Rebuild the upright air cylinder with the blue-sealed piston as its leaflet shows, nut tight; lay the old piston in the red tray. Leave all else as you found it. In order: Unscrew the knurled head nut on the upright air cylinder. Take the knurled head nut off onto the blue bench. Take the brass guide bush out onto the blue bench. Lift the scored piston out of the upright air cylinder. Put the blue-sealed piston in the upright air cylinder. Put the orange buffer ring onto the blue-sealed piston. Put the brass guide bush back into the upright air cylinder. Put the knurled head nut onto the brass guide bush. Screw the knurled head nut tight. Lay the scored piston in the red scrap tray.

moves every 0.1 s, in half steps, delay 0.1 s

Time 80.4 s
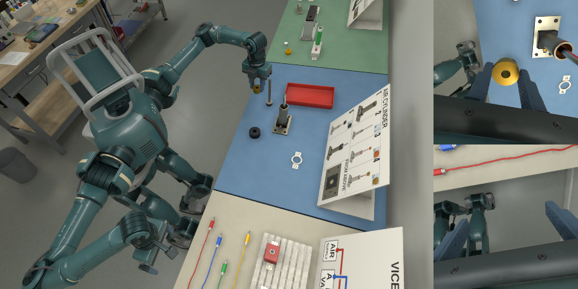C554 R436703300500600499473499404110e369674277 L522695461500600500585500447037e470660515

L594466465500452500500
L601494462502458499500
L594512465501464497500
L564526477499476498500
L533530491499488498500
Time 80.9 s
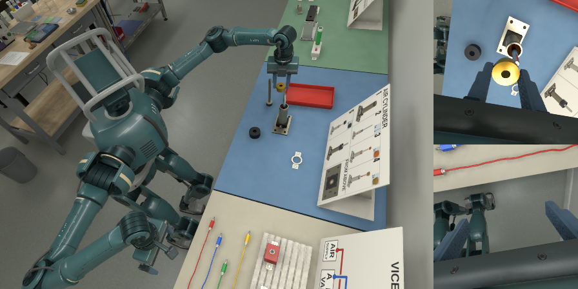C554 R436703300500600499473499404110e369674277 L545690452499600500599501483037e483653493

L512522498
hold
hold
hold
L501502502
L503504501
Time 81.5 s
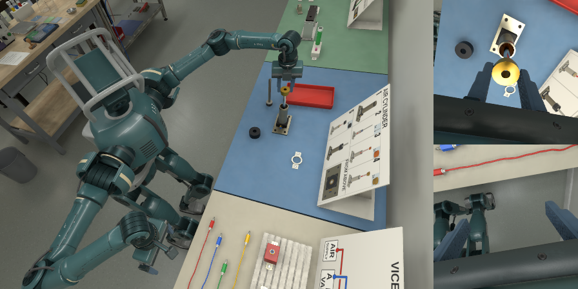C554 R436703300500600499473499404110e369674276 L548694452500600500599500486037e485655490

L503506501
L500506500
L500506500
L500506500
L500508500
